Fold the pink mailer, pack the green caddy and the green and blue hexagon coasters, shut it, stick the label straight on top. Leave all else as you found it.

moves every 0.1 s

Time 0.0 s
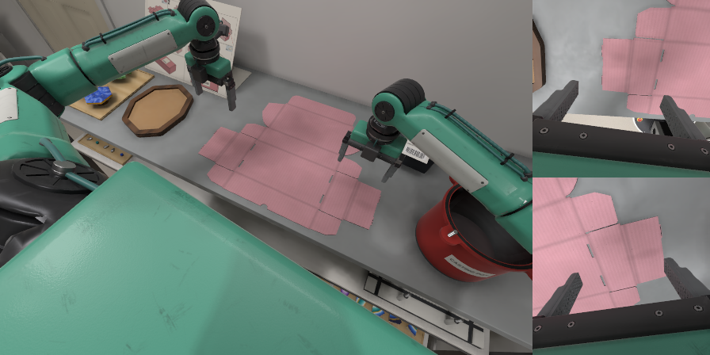C557 R563637345500600500584499446110e616592269 L463621392499600500584501446110e387578341 E534556

R500499499 L500499498
E490496
E467486
L500498499 E442476
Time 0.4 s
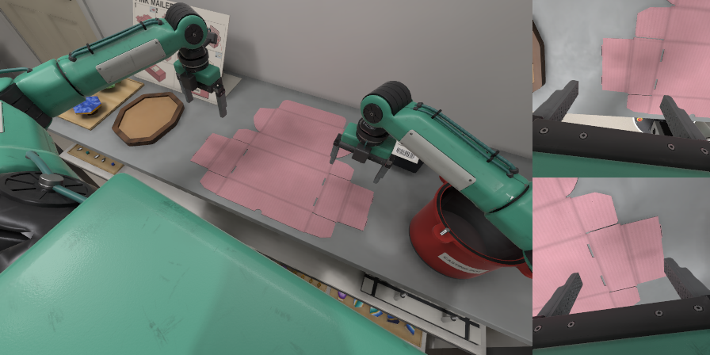C555 R555638349501600499588499452110e613593277 L452622388499600500588501452110e380579332 E529555

E431471
E443476
hold
hold
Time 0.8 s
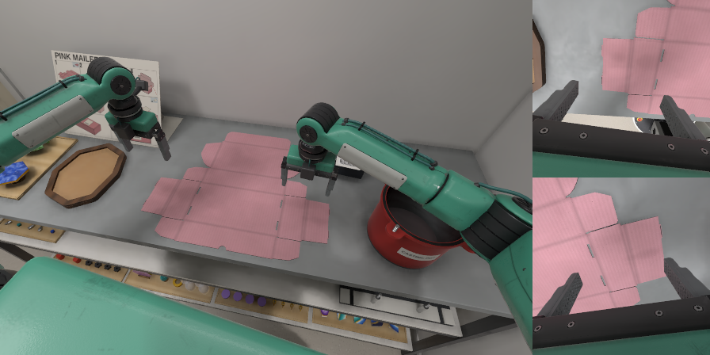C550 R527640357501600500596499473110e600595300 L417624372499600500596501473110e360581301 E516549

hold
hold
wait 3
R501496498 L501496499
R501489498e499491500 L501489499e502493502
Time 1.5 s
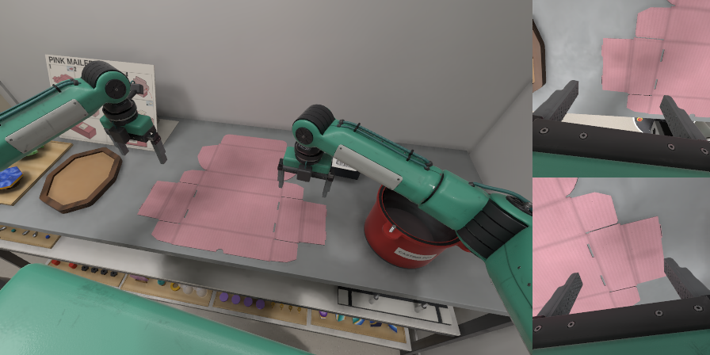C549 R526640357501600500596499474110e599595301 L416623371499600500597501474110e360581299 E516549

R501481499e499481500 L501480499e502483502
R501475499e498476501 L501475498e501478502
R501475498e499478501 L501475498e501480502
R500478499e498480501 L500478499e502482502
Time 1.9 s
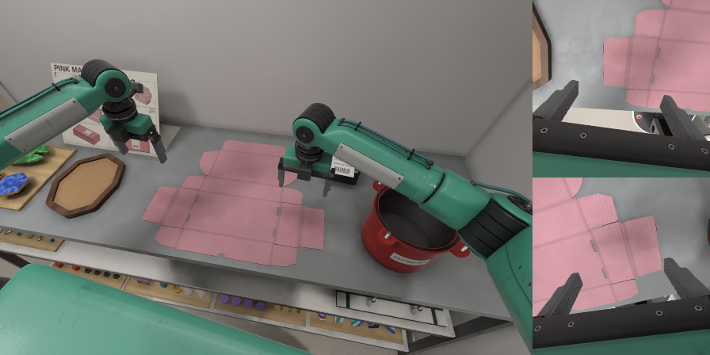C549 R526639357501600500596499474110e599594301 L416623371499600500597501474110e359580300 E516549

R500485499e498483500 L500484499e502484501
hold
hold
hold
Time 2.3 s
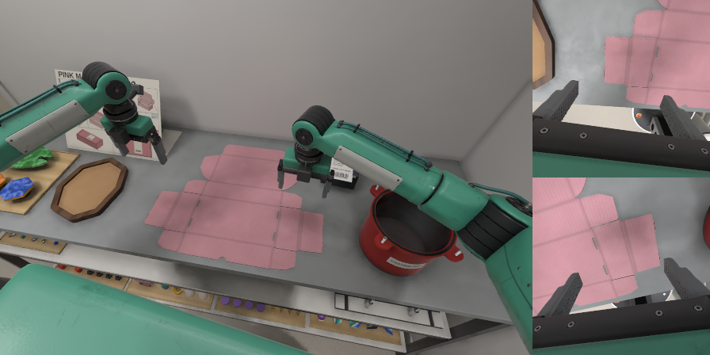C549 R525641357501600500596499474110e599595301 L416624371499600500597501474110e359581299 E516549

L501498499
R501498499
B500502499
B500511494
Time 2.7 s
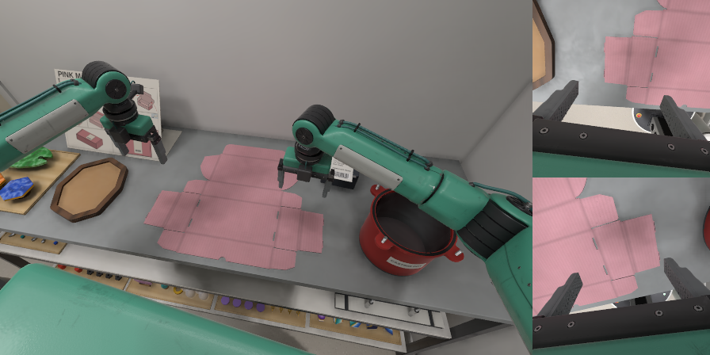C549 R525640357501600500596499474110e599595301 L416624371499600500597501474110e359581299 E516549

B501525485
B503539477
B503548472
B503552471
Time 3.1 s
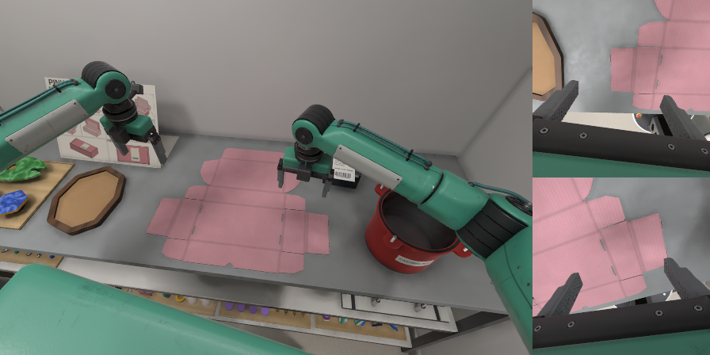C549 R525640357500600500596499474110e598595301 L416624371499600500597501474110e359581299 E516549

B503548473
B503538478
B501524486
hold
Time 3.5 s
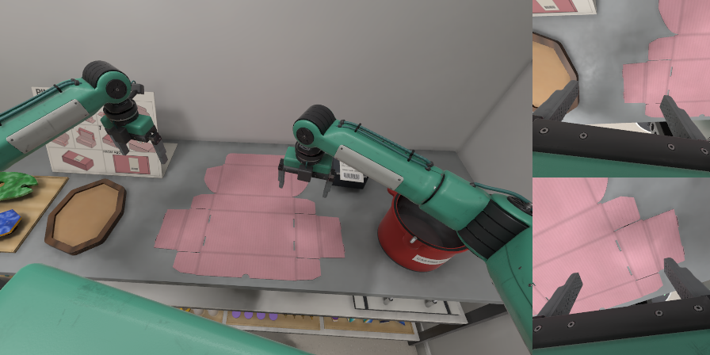C549 R527640356501600499596499474110e601595300 L417624371500600500597500474110e361581299 E516549

hold
hold
hold
hold
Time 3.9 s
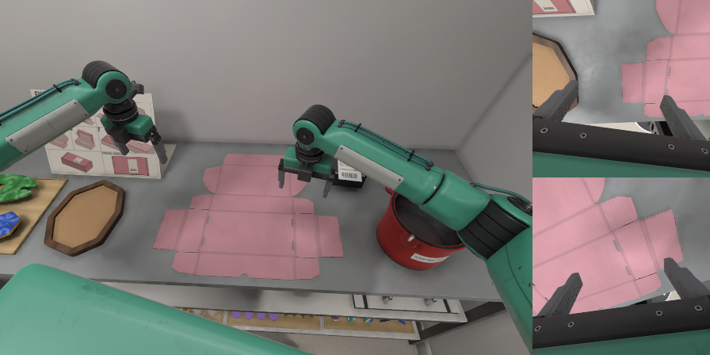C549 R525640357500600500596500474110e599595301 L416623371499600500597501474110e359581300 E516549

hold
hold
hold
hold
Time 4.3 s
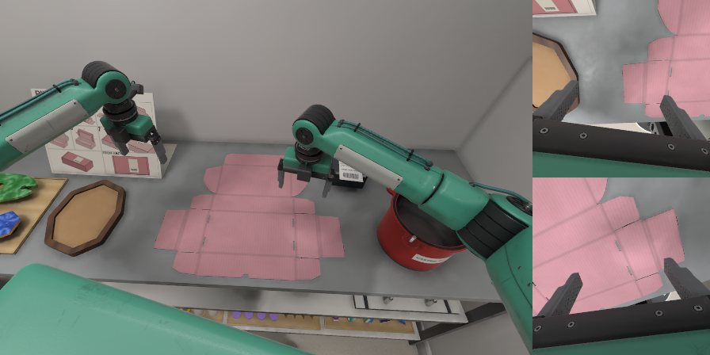C549 R526640357501600500596499474110e599595301 L416624371499600500597501474110e360581299 E516549

hold
R509513503505497499473 L507521498505497499473
R517526507510494499460 L515542498510494498460
R522532507512493498460 L519551497512493498460
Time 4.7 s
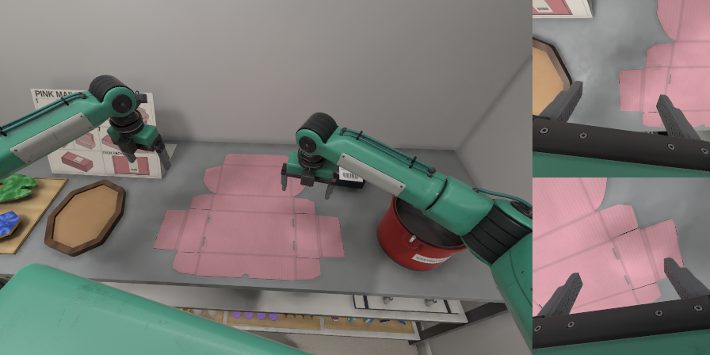C549 R529646358502600506597500478110e603597298 L419633371500600507598501478089e359583297 E516549

R522530508512493498460 L519550497512492498460
R521531508512492498500 L518551497512492498460
R520530509512492499460 L518550497512493498460
R520531508512493499460e515510485 L519550497512493498470
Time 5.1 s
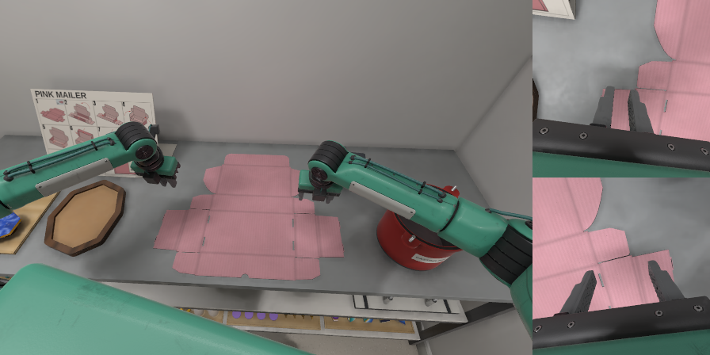C549 R538660363502597524599500489067e610602292 L427655370501597524599501489009e360590294 E516549

R519529507511494498460 L518547497512493498500
R512517504507496499460 L511529497
R505505501503498500474 L504509498503499499500
hold
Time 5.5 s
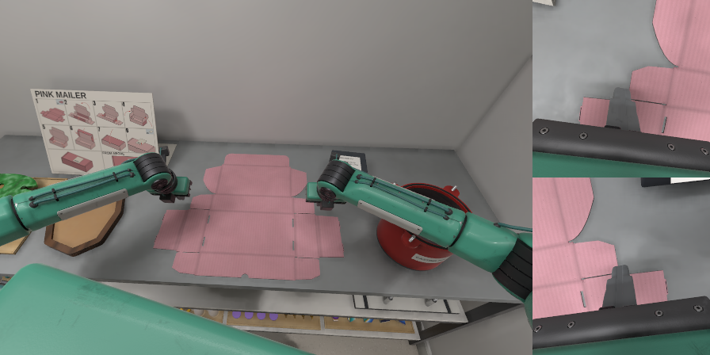C549 R543668365502594534600500496000e613605287 L431667370502594534600500495000e362598292 E516549

hold
hold
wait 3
R501498498 L501498498
hold
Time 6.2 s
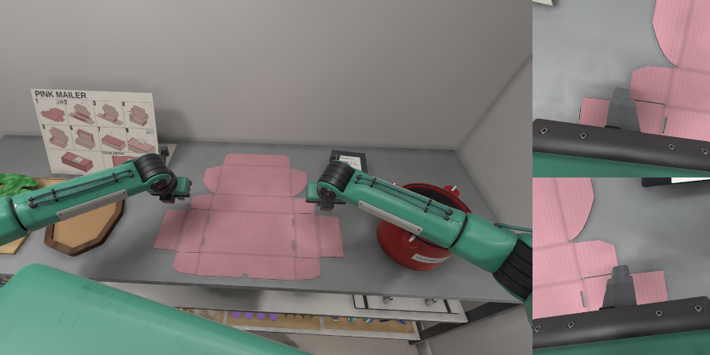C549 R543668365502594534600500496000e614605287 L431667370502594534600499495000e362598292 E516549

hold
hold
R505514501 L499515500
R509528504 L498529501
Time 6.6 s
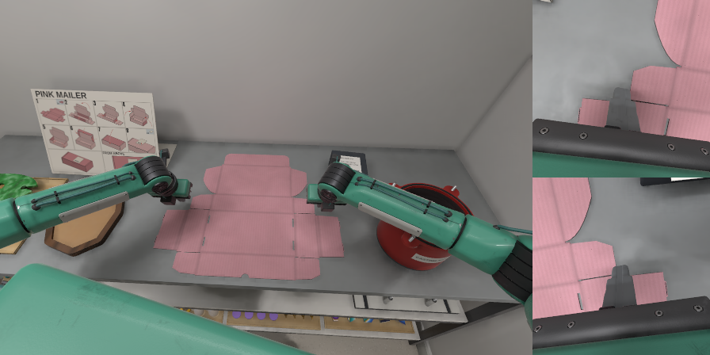C549 R544672366502594534600500496000e614605287 L431672370502594534600499495000e362599292 E516549

R508528503 L499528501
R504518501 L500517500
R501514498 L500512498
R501511498 L500510498
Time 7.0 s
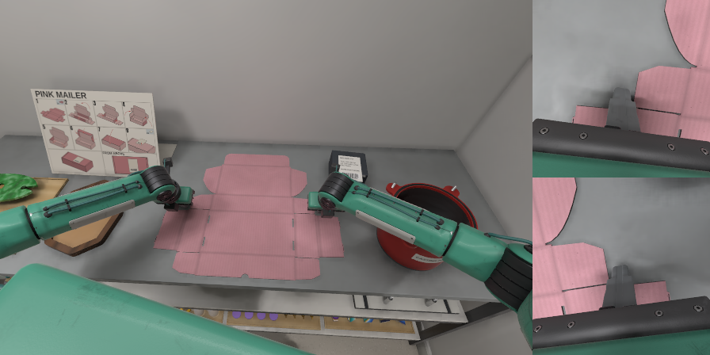C549 R545680366501594534600500496000e612610286 L431679371502594535600499495000e364603291 E516549

R501506499 L500508499
L500508499499500501500
hold
hold
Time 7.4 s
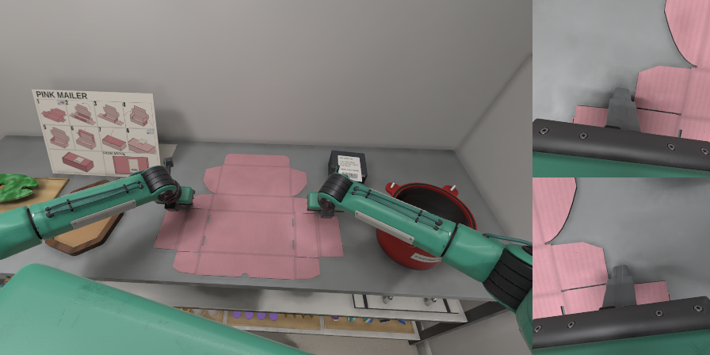C549 R545680367501594535600500496000e611610286 L431679372502594535600500495000e364604293 E516549

R500502499 L500503498
R499499497e501497502 L500499496
R495498490 L497498489
R490498482 L493498481e490487494
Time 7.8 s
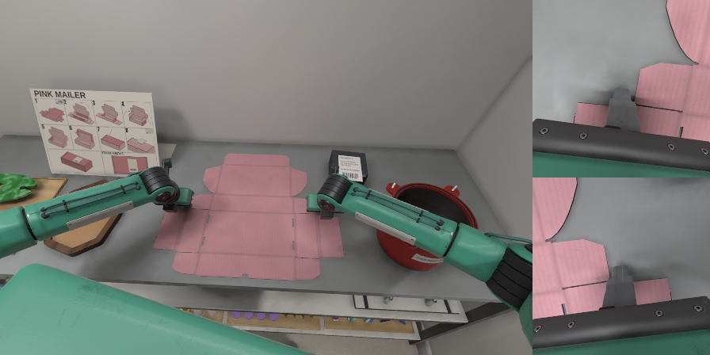C549 R543680362502594534600500496000e612610284 L429679367502594534600500495000e362600289 E516549

R488498477 L490498477
R488498478 L490498478
R489499480 L491499480
R490500481 L491499482
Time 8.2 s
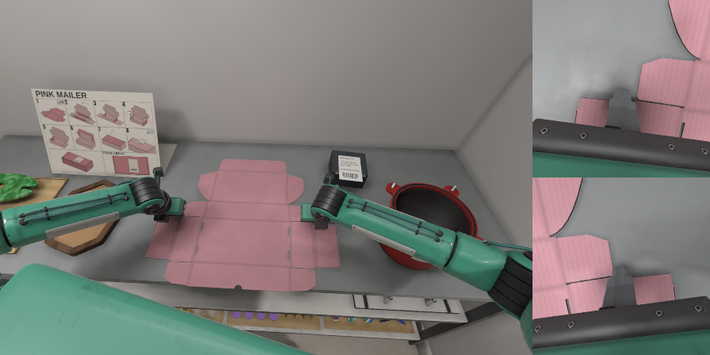C549 R539680354502594534600500496000e613612283 L425679359502594534600500495000e357594286 E516549

R491500484 L493499484
R493497486500501500510 L497497488500501500510
R492483486500500500506e501495503 L508485496499508502507
R487471483e502491506 L522475504497517503500
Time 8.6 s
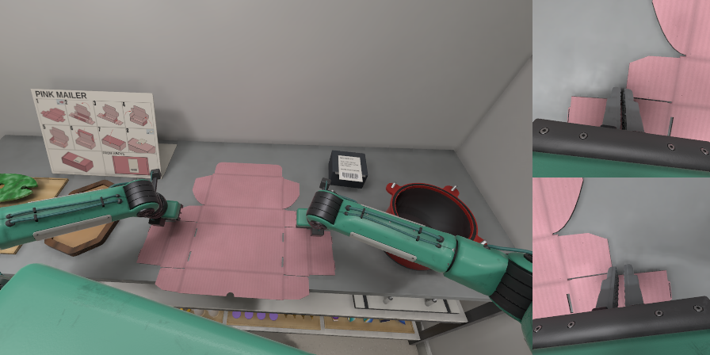C549 R535675349502594534600500496002e613612283 L427675357503594533599502487004e356592285 E516549

R480478473499500500500e497498504 L535480509496526505507
R472492462499501500513e490509500 L544493509494533506514
R468500456499500500500e486515498 L547498509494536506500
R467501456499500500507e483516498 L548499508494536507507
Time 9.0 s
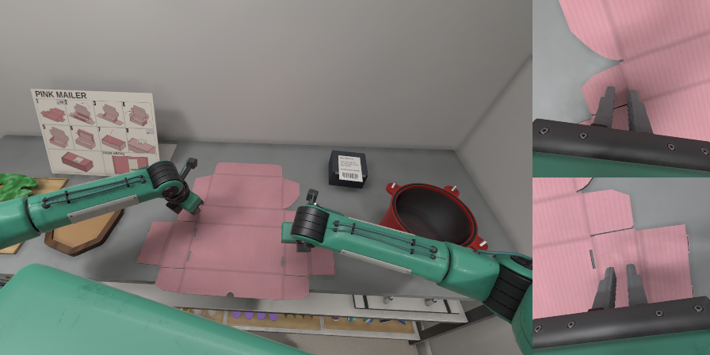C549 R523672333502594533600500496021e610614283 L445672361508597522581506442025e364599295 E516549

R468502455e481516499 L547499507494536507500
R468501456499500500506e479516499 L547499508494536507507
R468501455e477517498 L546499508495536507500
R468500456499500501507e475518497 L546499508495536506507
